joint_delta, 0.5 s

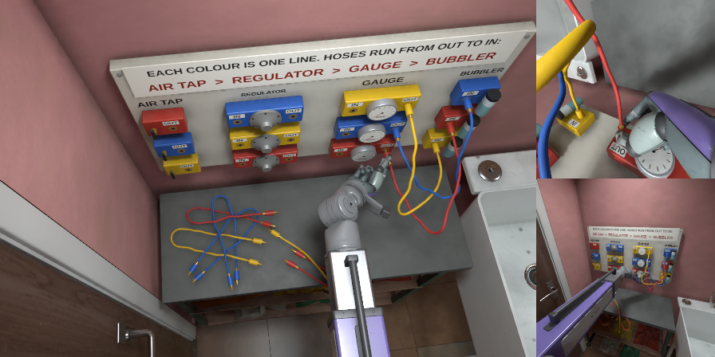R joints 10 86 98 128 48 57, 741 -271 236, 68 -73 11, -2 -17 -98, 0, tips 18 40 121, 18 63 123, 7 32 70, -8 29 64, -17 31 56. Torso joints 686. Base. Camera 327 128 1277, 38 -9 -92, -24 -97 0

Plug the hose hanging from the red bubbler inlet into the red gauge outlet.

R503502501513483478500t504525487i502473490m500500500r500500499l501500500
